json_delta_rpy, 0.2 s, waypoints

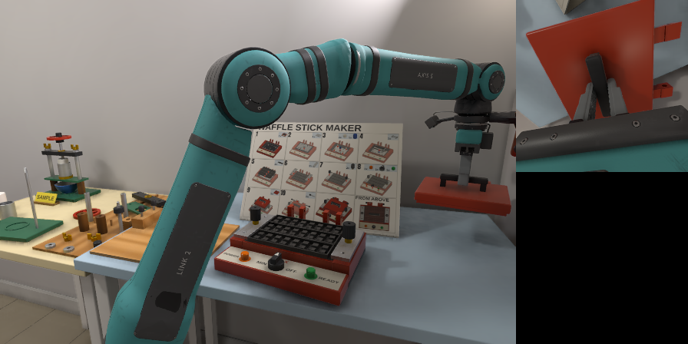R 461 -689 155, 0 0 -100, 90 -44 0, 19. Camera -349 -310 368, 96 14 -24, 14 -99 -2

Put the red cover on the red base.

{"arm": {"position": {"x": -117.4, "y": 43.6, "z": 10.0}, "rotation": {"roll": 0.1, "pitch": 0.1, "yaw": -1.7}, "grip": 0.00}}
